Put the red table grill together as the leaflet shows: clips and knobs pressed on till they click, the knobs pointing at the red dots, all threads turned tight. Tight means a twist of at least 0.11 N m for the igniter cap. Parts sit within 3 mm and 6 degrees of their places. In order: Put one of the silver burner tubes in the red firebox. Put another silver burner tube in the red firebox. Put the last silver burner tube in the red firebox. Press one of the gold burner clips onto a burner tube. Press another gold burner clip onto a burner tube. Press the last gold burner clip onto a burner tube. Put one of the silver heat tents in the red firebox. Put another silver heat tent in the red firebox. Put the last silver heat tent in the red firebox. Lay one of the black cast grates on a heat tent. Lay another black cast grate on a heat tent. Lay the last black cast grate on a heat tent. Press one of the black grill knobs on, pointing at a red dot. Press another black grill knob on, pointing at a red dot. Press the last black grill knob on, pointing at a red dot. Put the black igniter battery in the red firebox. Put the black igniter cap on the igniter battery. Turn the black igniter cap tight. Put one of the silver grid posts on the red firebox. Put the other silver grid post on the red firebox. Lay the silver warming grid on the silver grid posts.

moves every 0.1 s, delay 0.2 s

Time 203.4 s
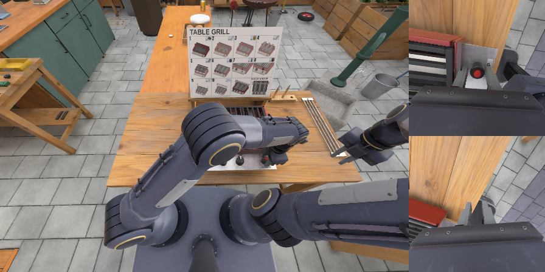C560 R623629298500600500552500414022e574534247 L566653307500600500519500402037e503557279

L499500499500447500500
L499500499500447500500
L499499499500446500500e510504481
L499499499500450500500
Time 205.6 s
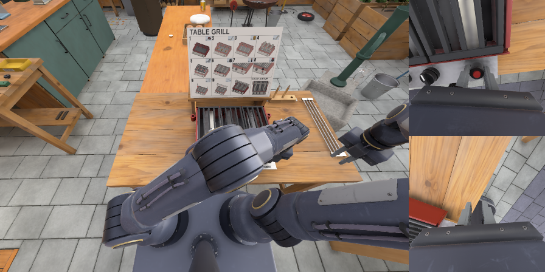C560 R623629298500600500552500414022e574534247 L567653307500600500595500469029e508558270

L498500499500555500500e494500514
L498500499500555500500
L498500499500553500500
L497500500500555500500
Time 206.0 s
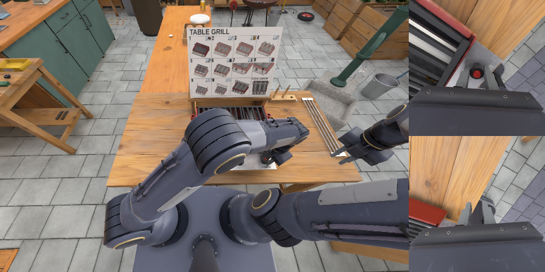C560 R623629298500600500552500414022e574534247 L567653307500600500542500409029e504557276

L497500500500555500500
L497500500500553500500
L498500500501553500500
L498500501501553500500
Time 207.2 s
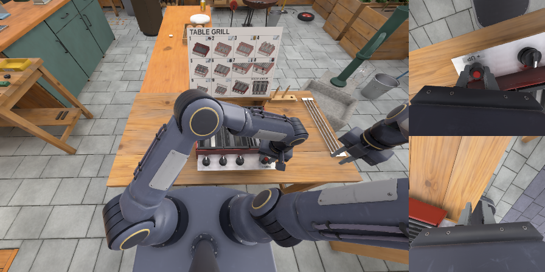C560 R623629298500600500552500414022e574534247 L566653306500600500410500544029e495563297

hold
L500499501
hold
L500499501501499500510
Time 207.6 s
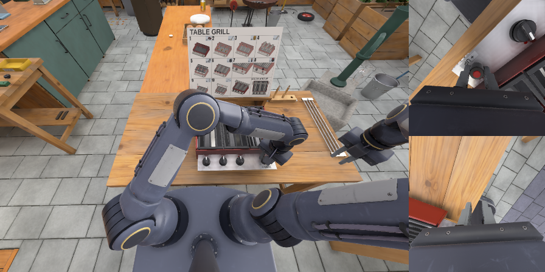C560 R623629298500600500552500414022e574534247 L566654306500600500433500575029e494565300

L500499501501499500508
L500499501500499499500
hold
hold
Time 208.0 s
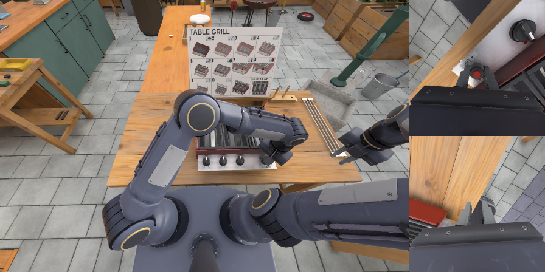C560 R623629298500600500552500414022e574534247 L566653306500600500433500575033e494565300

hold
L499499499500487500500
L499500499500466500500
L499499499500451500500
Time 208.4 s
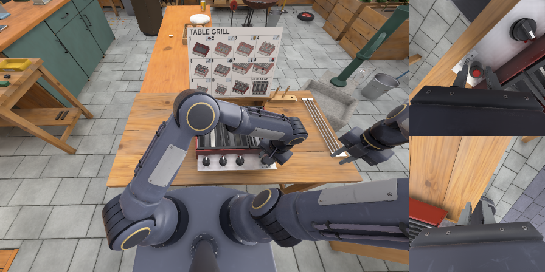C560 R623629298500600500552500414022e574534247 L566653307500600500431500573037e494565300

L499499498500447500500
L499499499500446500500
L499499499500447500500
L499499499500447500500
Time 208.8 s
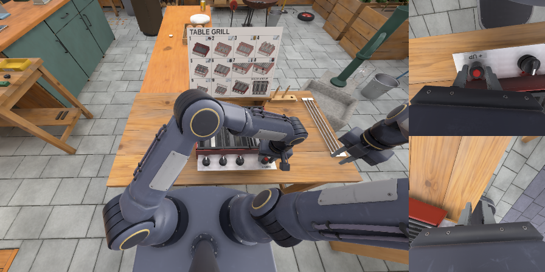C560 R623629298500600500552500414022e574534247 L566654306500600500400500508037e496562295

L499500499500446500500
L499500499500446501500e510495481
L499499499500447501500
L499499499500446500500
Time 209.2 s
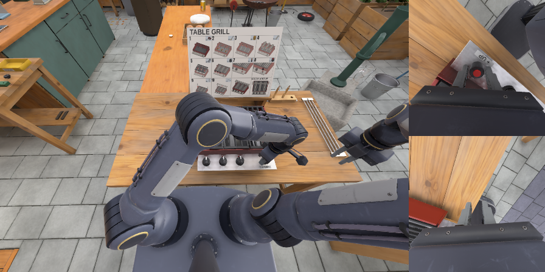C560 R623629298500600500552500414022e574534247 L566654307500600500425500433037e498559289

L499499499500447500500
L499499499500446500500
L499499499500446500500
L499500499500445500500
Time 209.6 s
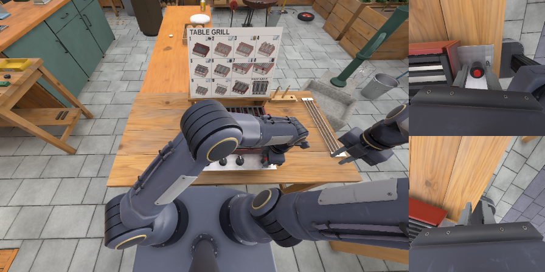C560 R623629298500600500552500414022e574534247 L566654307500600500496500400037e502558282

L499500499500447500500
L499499499500447500500
L499499499500446500500e510503480
L499499499500446500500
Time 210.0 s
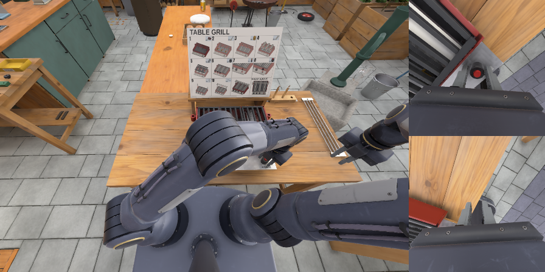C560 R623629298500600500552500414022e574534247 L566654307500600500571500429037e505558275

L499499499500445500500
L499499500500458500500
L499500500500481500500
hold
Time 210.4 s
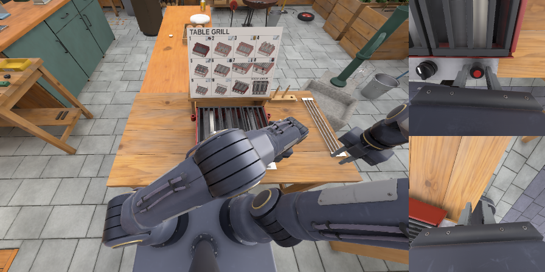C560 R623629298500600500552500414022e574534247 L566653307500600500600500502037e509558267

L499499499
hold
hold
L499500499500500500493
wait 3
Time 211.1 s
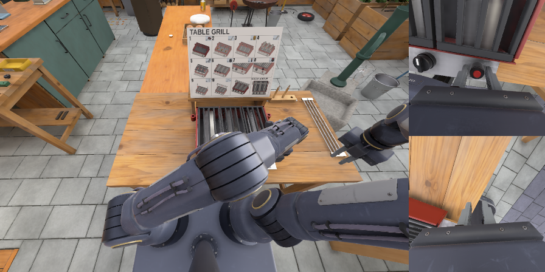C560 R623629298500600500552500414022e574534247 L566654307500600500599500511037e510559266

hold
L499499499500500500493
hold
L499499499500500500493
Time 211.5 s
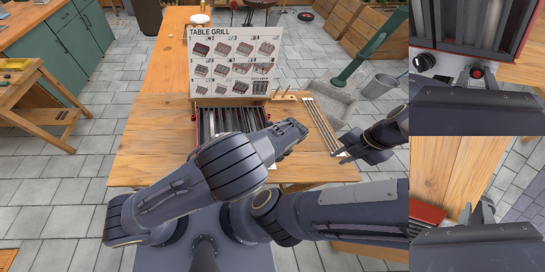C560 R623629298500600500552500414022e574534247 L566654307500600500599500511030e510559266

L499499499501504500500
L499499499501525500500
L499499499500547500500
L499499499500557500500
